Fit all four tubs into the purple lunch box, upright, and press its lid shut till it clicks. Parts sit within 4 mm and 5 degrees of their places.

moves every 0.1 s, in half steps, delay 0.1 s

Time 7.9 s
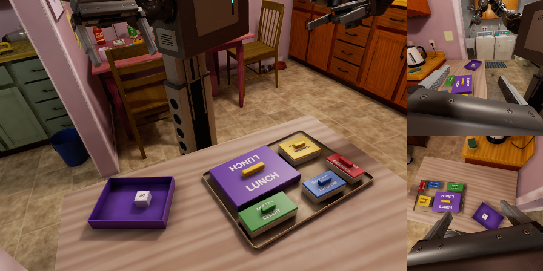C537 R459540372531581451426487434110e378492415 L582554442410512458462529588110e636557537

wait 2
R502504498502500498500
R506512496504498496500
R510522492508496492500e493534484
R513532487512496489500e491548476
R519540485513494485500e495562470
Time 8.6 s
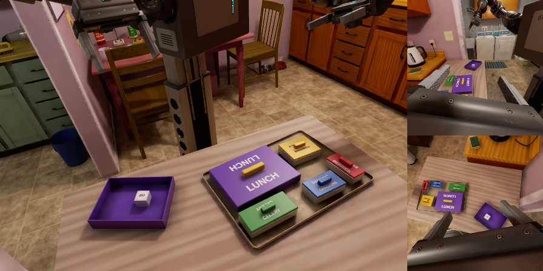C537 R460543371535582454427493432110e378496413 L582554442410512458462529588110e636557537

R529548485515492485500e496574460
R543556484517488483500e504582454
R555566485519484481500e514592449
R569572487519482481500e527602441
R584576492519478483500e543602434
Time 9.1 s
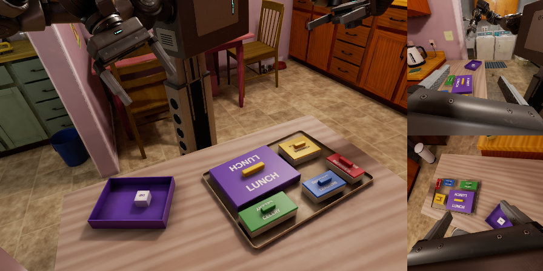C537 R470557367550581471435513425110e378514403 L582554442410512457462529588110e636557537

R602578499519474485500e559602431
R617580511517470485500e575594428
R631578522513466487500e591586432
R640576533510464492500e607574433
R646572545508460496500e625562434
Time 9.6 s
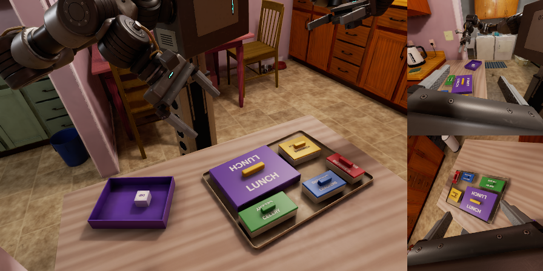C537 R501579370564577500461533414110e400543382 L581554442410512457462529588110e636557537

R647568555502458500500e639546439
R645564565498456502500e642532449
R635558570492456504500e644516459
R621554570486456507500e645500469
R609548569482458509500e641490479
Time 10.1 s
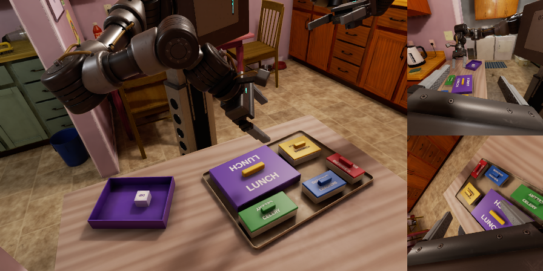C537 R533593383559578520491531405110e429550372 L582554442410512458462529588110e636557537

R595546564480460509500e634476488
R581542556476462509500e624470496
R566536545474466509500e612462503
R554530536476470509500e601466509
R543526526476474509500e585466512
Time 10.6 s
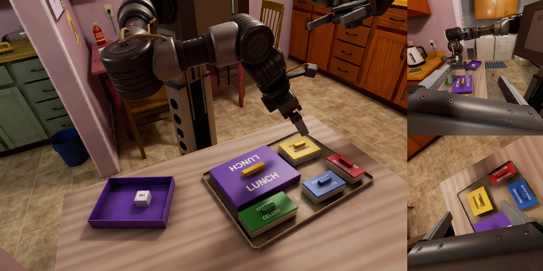C537 R555604398544587521523512403110e466542369 L582554442410512458462529588110e636557537

R533522518478478507500e571468513
R525516511482484507500e557472513
R518510505488488505500e541480510 Le500500500
R510506504492492502500e526490507
Re512494501
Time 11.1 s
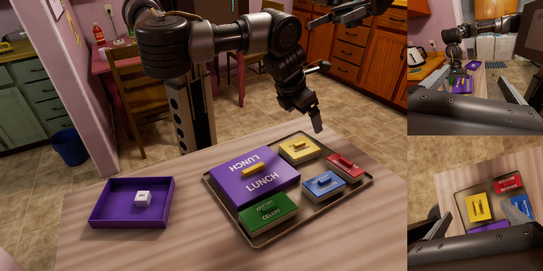C537 R561608401537592515536501407110e478537372 L582555442410512458462529588110e636556537

hold
hold
R500498500
hold
R500504500500500500460
R500512500500500500460
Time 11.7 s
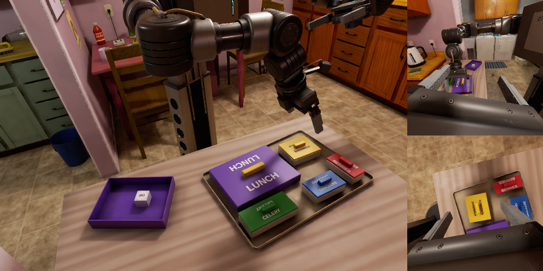C537 R562608401536592515537500407110e479536372 L582554442410512458462529588110e636557537

R500524500500500500460
R500542500500500500460
R498552500500500500460
R498546500500500500461
R500530500
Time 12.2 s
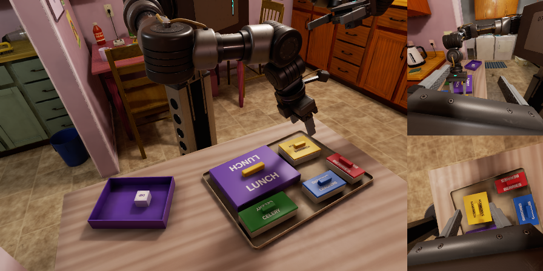C537 R562617401536592515537500407049e479542373 L582554442410512458462529588110e636557537

hold
R500504500
hold
R500500500
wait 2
R500524500
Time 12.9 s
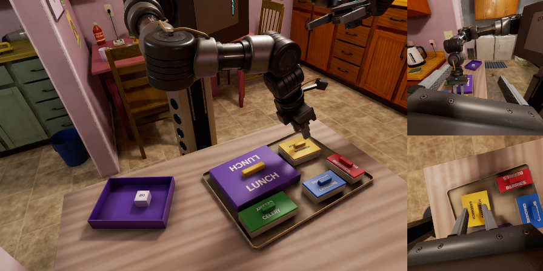C537 R562620401536592515537500407031e479543373 L582554442410512458462529588110e636557537

R498550502
R498560502
R498546500
R500526500
hold
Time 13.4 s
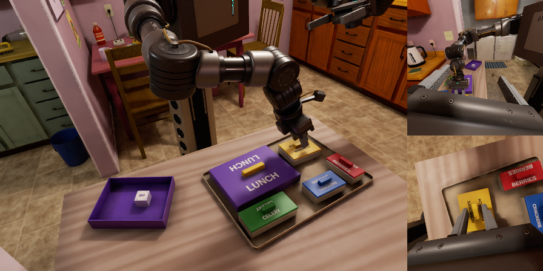C537 R561630401536592515537500407031e480550374 L582554442410512458462529588110e636557537

R500500500
hold
hold
hold
R500500500500500500469
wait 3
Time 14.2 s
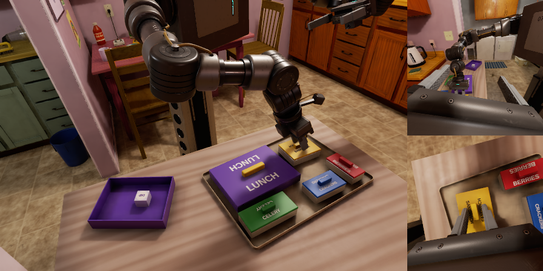C537 R562631401536592515537500407031e480550374 L582554442410512458462529588110e636557537

hold
hold
hold
hold
R498488500
R498470500
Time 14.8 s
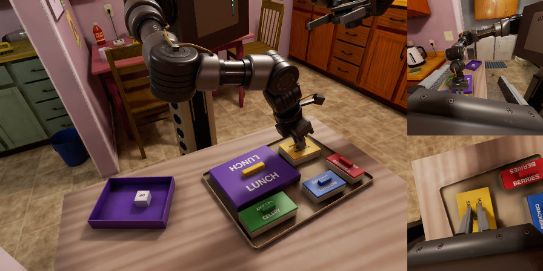C537 R562631401536592515537500407011e480550374 L582554442410512458462529588110e636557537

R498442500
R492414500500502500500
R472412495500504500500
R441436487500506500500
R409468480500508500500
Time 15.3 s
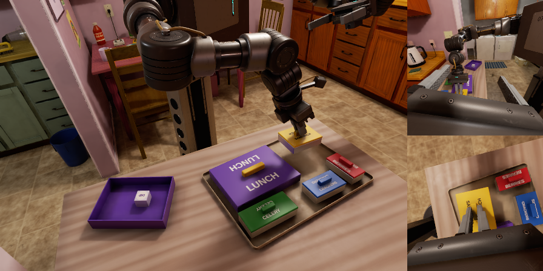C537 R558615400537592514535500406011e474540371 L582554442410512458462529588110e636557537

R391486475500510500500
R383496473500510500500e383492485
R381500474500510500500e380492494
R381500474500512500500e376494502
R381500476500512502500e370496508
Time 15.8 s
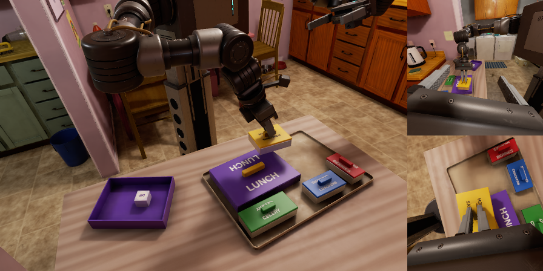C537 R531612394538592510527499404011e444538368 L582554442410512458462529588110e636557537

R381500476502512502500e373498518
R381500474502510500500e371494528
R383500473500510500500
R383500473500512500500
R383498476500512500500
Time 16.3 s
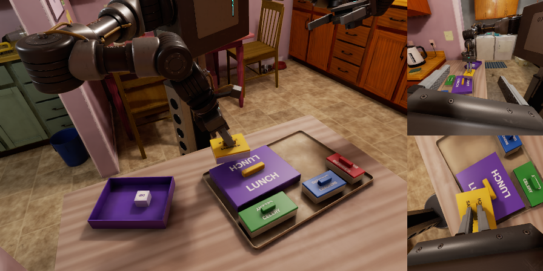C537 R504612388539592507518500402011e418537373 L582554442410512458462529588110e636558537

R383500476500510500500
R381500474500510502500
R381500474500512502500
R383500474500512500500
R383500475500512500500
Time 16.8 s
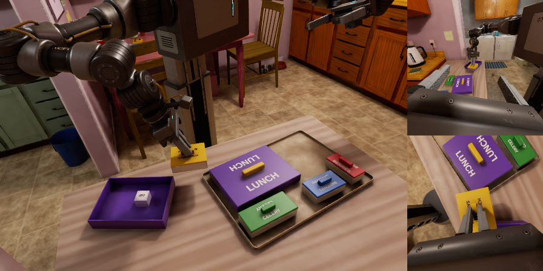C537 R472612381539592503507500400011e384535394 L582554442410512458462529588110e636558537

R383498474500512500500
R383498474500512500500
R381500474500510502500
R383502476500510502500
R393512475500510500500e467492558
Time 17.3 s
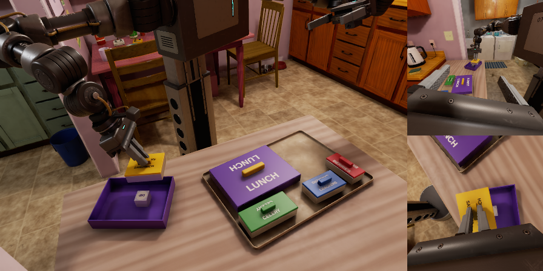C537 R445612375539592500499500400011e370533411 L581554442410512458462529588110e636558537

R413532480500510500500e478498539
R443542487e491502516
R472544495e498508502
R494528498e500506496
R502512500
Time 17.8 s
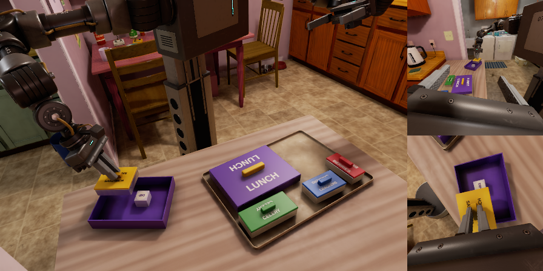C537 R427620371539592498493500400011e366532419 L581554442410512458462529588110e636558537

hold
hold
hold
hold
R498502502
R498504502
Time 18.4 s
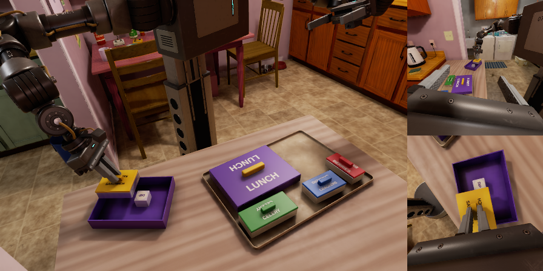C537 R427621371539592497493500400011e366532419 L581554442410512458462529588110e636558537

R498506502
R498508502
R500510502
R500512500
R500512500
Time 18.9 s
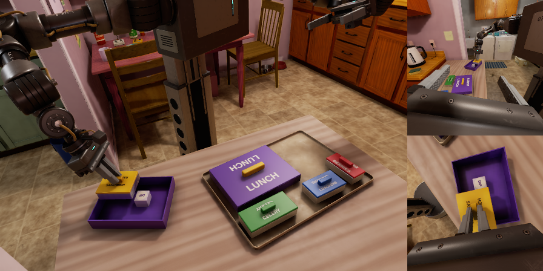C537 R426623371539592498493500400011e366532418 L581554442410512458462529588110e636558537

R500512500
R500510500498502500500
R500510500
R500512502
R500512502
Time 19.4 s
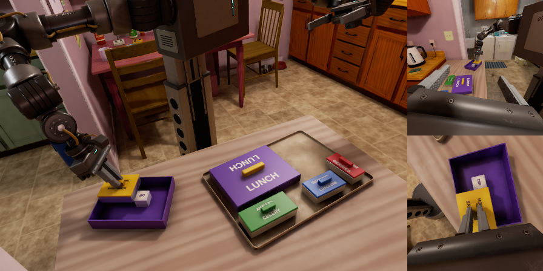C537 R426627371539592497492500400011e366533417 L582554442410512458462529588110e636558537

R500512500
R500510500
R500510500
R500512500
R500512500
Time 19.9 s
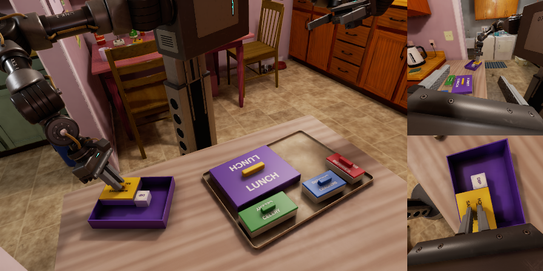C537 R426630371539592496492500400011e367533416 L582554442410512458462529588110e636558537

R500510500
R500500500
hold
hold
hold
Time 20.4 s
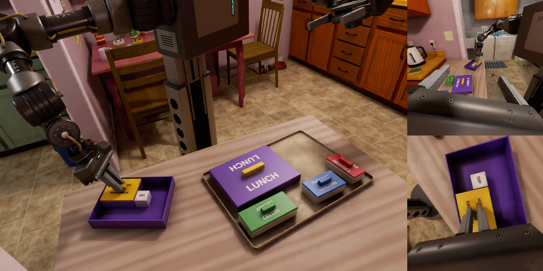C537 R426631371539592497492500400011e367533416 L582554442410512458462529588110e636558537

hold
hold
R500498500500500500520
R500500502
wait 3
R500486500
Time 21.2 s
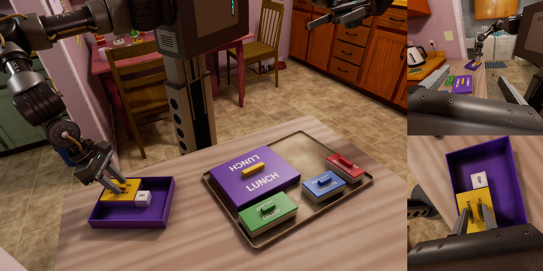C537 R427631371539592497492500400031e367533416 L582554442410512458462529588110e636558537

R500468500
R514448495500498500500
R534436492500494500500
R565446483500490500500
R593472476500486500500
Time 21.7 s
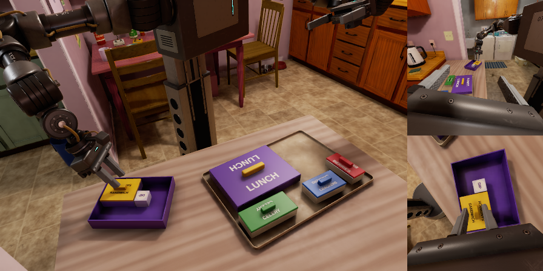C537 R430620370539592497494499400031e368532415 L581554442410512458462529588110e636558537

R613492471502482500500
R617500468502482498500
R617500468500482498500
R619498470498484498500
R617498470500484500500
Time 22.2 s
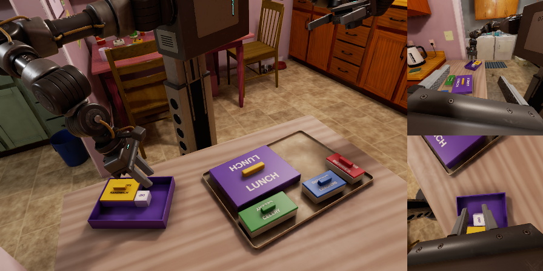C537 R458618363540592504509500400031e385535393 L582554442410512458462529588110e636558537

R617498470500482500500
R617500468500482500500e601506431
R615500469498484500500e603502439
R617498468498484498500e609502441
R617500472500482498500
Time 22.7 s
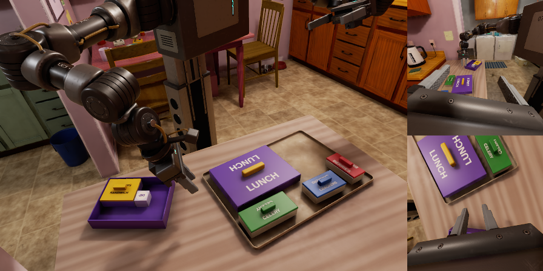C537 R487618355539592509523500403031e411538376 L582554442410512458462529588110e636558537

R617500470500482500500
R617500470500482500500
R613502471500484500500
R609506473500484498500
R587510478498488498500
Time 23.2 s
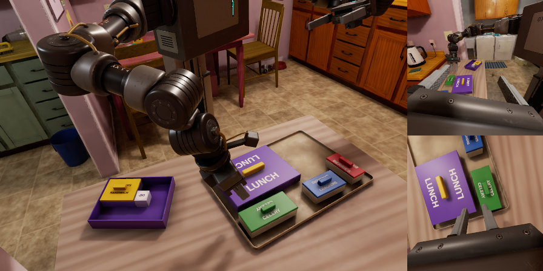C537 R513618349537591515537501407031e435539369 L582554442410512458462529588110e636558537

R557510485498492500500
R526508493
hold
R500502500500500498500
R500500500
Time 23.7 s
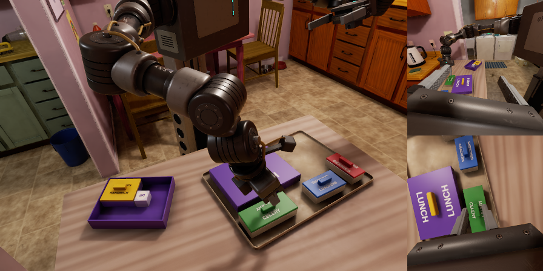C537 R526620345537591517542500409031e451540368 L582554442410512458462529588110e636558537

hold
hold
hold
hold
R498504500
R498524500
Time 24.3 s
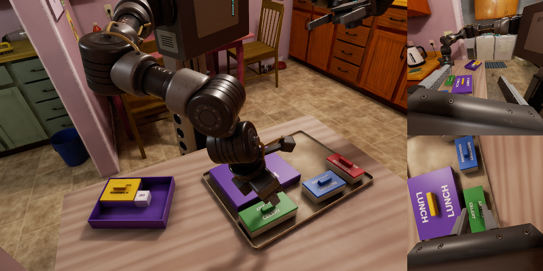C537 R526620345537591517542500409031e451540368 L582554442410512458462529588110e636558537

R498546500
R500554500
R500544500
R500524500
hold
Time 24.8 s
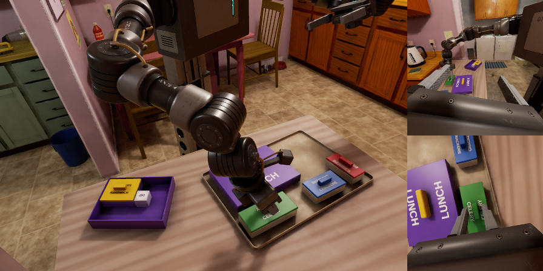C537 R526630345537591518543500409031e453545368 L582554442410512458462529588110e636558537

R500500500
hold
hold
hold
R500500500500500500469
hold
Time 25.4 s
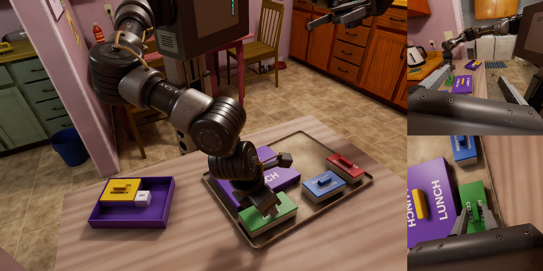C537 R526631345537591517542500409026e453545368 L582554442410512458462529588110e636558537

hold
hold
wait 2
R500488500
R500470500
R498440500
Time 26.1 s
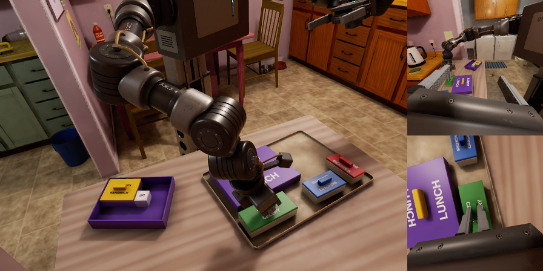C537 R526630345537591517542500409011e453544368 L582554442410512458462529588110e636558537

R492414502
R472412503500504500500
R442438507500508500500
R412468506500514500500
R394488507502516500500
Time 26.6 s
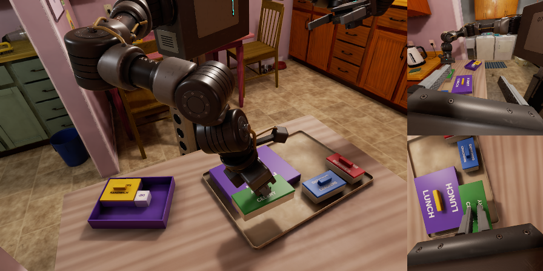C537 R521614346537591516540499408011e444536368 L582554442410512458462529588110e636558537

R386498507502518500500
R384500511502518500500
R384500511500518500500
R386498511500516500500
R384498509500516500500
